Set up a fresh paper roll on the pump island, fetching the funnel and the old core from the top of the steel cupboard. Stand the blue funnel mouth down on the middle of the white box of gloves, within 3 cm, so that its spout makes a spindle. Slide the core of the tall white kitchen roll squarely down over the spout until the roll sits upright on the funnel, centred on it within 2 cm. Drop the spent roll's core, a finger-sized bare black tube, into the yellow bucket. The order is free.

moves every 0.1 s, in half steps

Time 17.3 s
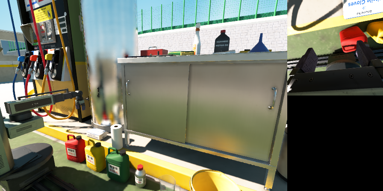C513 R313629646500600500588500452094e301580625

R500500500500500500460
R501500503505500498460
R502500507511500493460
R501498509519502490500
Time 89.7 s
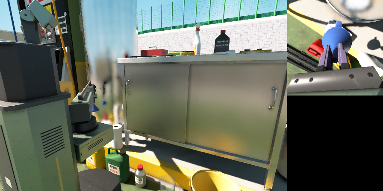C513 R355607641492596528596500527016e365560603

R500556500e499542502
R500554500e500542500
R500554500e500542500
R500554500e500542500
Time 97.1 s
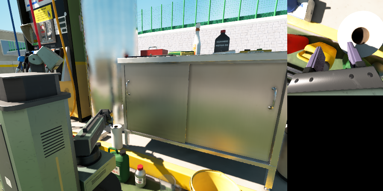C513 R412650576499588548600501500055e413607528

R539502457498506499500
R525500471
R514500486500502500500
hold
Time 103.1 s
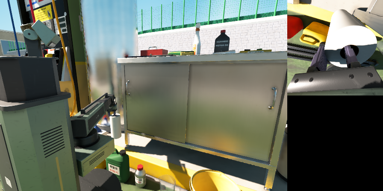C513 R420626582500600500600500497042e419578557

R500442500e502458501
R500444500e502458501
R500442500e500458500
R500444500e500458500
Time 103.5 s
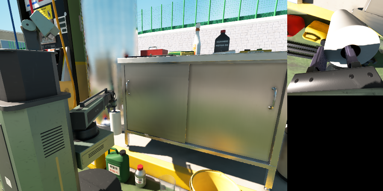C513 R420616582500600500600500497044e419568557

R500444500500500500506e500458500
R500448500e500458500
R500456500e500458500
R500470500e500470500
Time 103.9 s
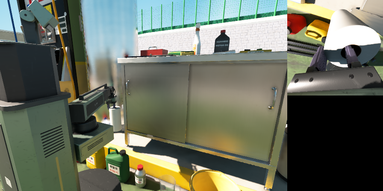C513 R420606582500600500600500497044e419558557

R500488500
hold
hold
R478500515500498500500
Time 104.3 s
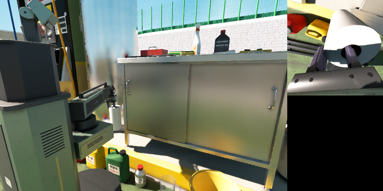C513 R420605582500600500600500497044e419556557

R454500534500494500500
R435500551500490500500
R423500560500488500500
R416500563500488500500
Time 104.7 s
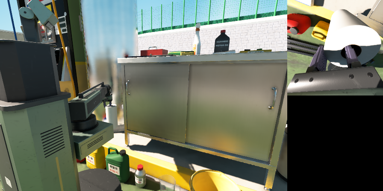C513 R409605590500600500600500502044e407556567

R416500563500488500500
R416500563500488500500
R416500563500488500500
R415500565500488500500
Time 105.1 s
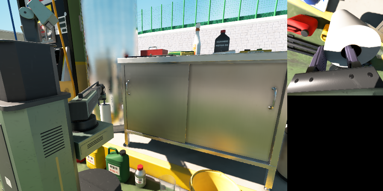C513 R387605606500600500599500513044e391556582

R417500566502488501500
R418500564502488501500
R416498563500488500500
R416500563500488500500
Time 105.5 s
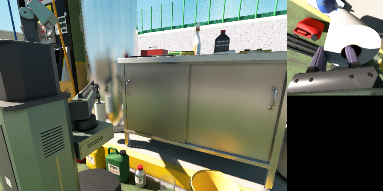C513 R368605621500600500598500522044e374556597

R418500562500490500500
R427500555500490500500
R439498546502492501500
R456498535502494501500
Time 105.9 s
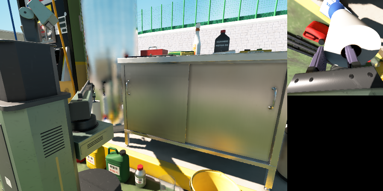C513 R352605633500600500596500529044e359556609

R470500523500496500500
R483500511
hold
R500500500
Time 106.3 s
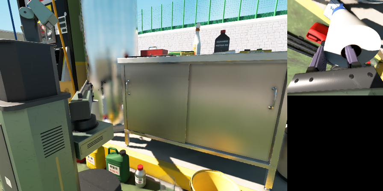C513 R347605636500600500595500531044e355556613

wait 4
R503500499
hold
hold
hold
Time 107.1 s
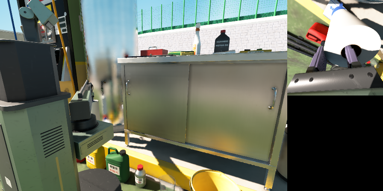C513 R348605636500600500595500531044e355556613

R500504500
R500516500e500518500
R500532500e500532500
R500546500e500540500
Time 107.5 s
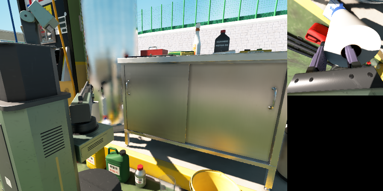C513 R348610636500600500595500531044e355560613

R500554500e500544500
R500556500e500544500
R500556500e500542500
R500554500e500542500
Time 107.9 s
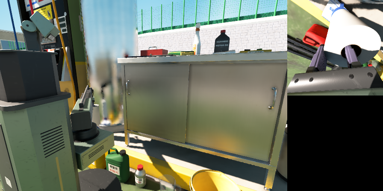C513 R348620636500600500595500531044e355570613

R500552500e500542500
R500544500e500542500
R500528500e500528500
hold
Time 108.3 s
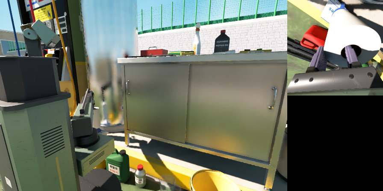C513 R348627636500600500595500531045e355579613

hold
hold
hold
R500500500500498500510
R500500500500498500509
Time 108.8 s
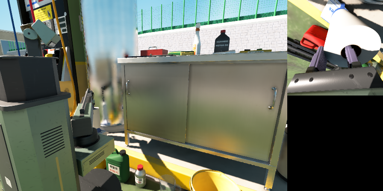C513 R348627636500600500595500532045e355578613

hold
hold
hold
hold
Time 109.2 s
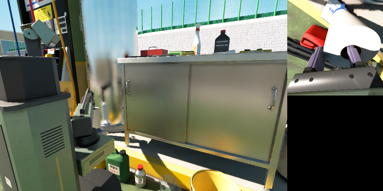C513 R348627636500600500595500532054e355578613

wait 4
R499500502
hold
hold
hold
R500496500
R500482500e501482498
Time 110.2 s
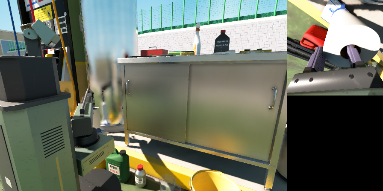C513 R348627637500600500595500532054e355578613

R500466500e501466498
R500458500e501458498
R500462500e501462498
R500474500e501474498
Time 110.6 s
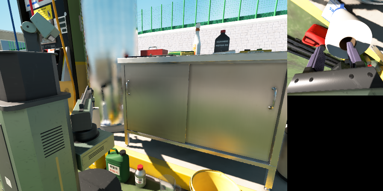C513 R348620637500600500595500532054e355570613

hold
hold
hold
hold
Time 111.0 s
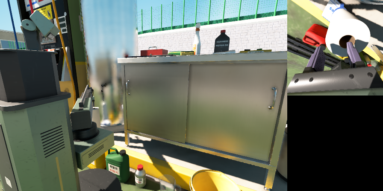C513 R348618637500600500595500532054e355569613

R508500484504502501540
R517500466508502503500
R524500451511500504500
R527500444515500505500
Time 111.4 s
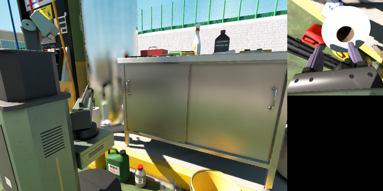C513 R351618630498600505595500531065e359569604

R531496439515502505500
R531496439516502504500
R531496439516502504500
R532496439515502505500
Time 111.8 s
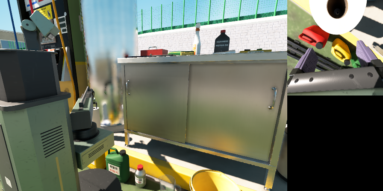C513 R358617616495598518596499530094e367569584

R532494441515502505500
R530494441513502505500
R528494446511502504500
R523494455512502502500
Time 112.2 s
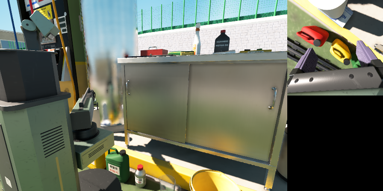C513 R364616603492596528596500528094e375569566

R517494466508500501500
R513496477506500502500
R506500489
hold
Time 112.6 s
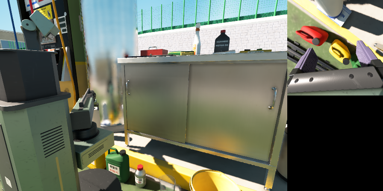C513 R367615598490594533596500528094e379569558

R500500500
hold
R500500500
hold
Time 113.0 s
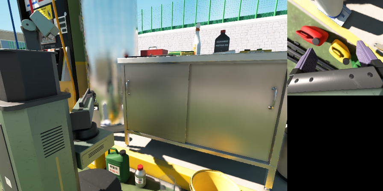C513 R367615598491594533596500528094e379569558

hold
hold
hold
hold
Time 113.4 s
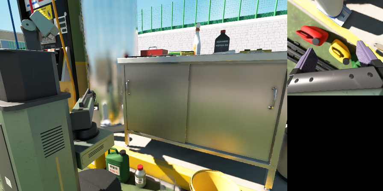C513 R367615598491594533596500528094e379569558

hold
hold
hold
hold
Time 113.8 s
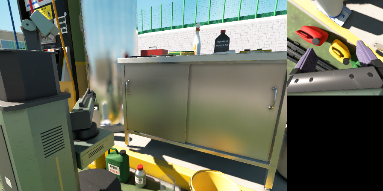C513 R367615598491594533596500528094e379569558

done
